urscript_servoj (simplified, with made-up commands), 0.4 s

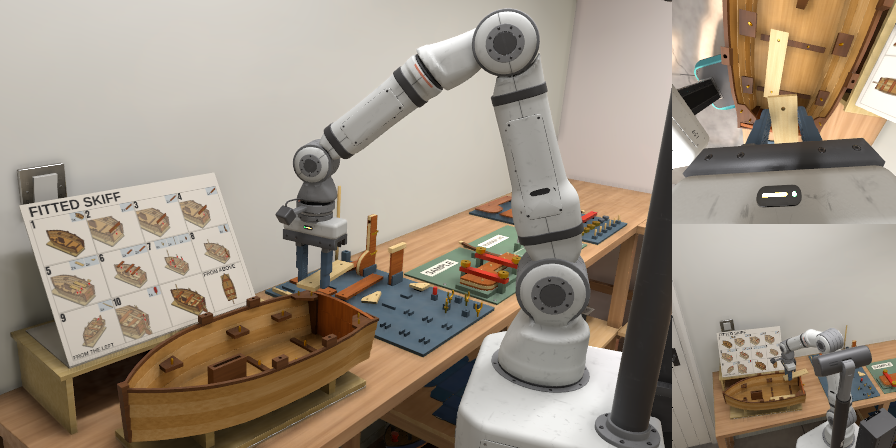R joints -5 12 120 0 49 104, 478 34 223, 0 0 -100, 99 -15 0, 38. Torso joints 528. Camera 46 1097 698, 33 -89 -30, -93 -36 4
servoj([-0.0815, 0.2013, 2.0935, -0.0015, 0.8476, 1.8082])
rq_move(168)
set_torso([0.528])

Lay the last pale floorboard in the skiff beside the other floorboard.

servoj([-0.1778, 0.3968, 1.9661, 0.0106, 0.7726, 2.1518])
rq_move(254)
